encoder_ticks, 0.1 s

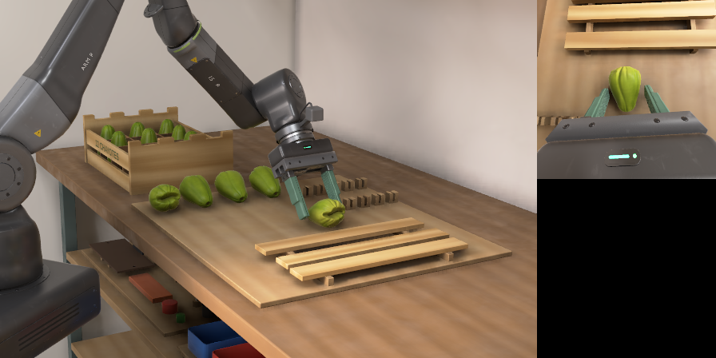R joints 33 45 91 -45 54 121, 398 -430 36, -32 -48 -82, -84 55 1, 64. Torso joints 381. Camera -1004 -939 505, 88 38 -27, 40 -92 1
2424,2561,3080,1532,2668,3420,64,381

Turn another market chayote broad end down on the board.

2426,2571,3092,1495,2657,3453,60,381
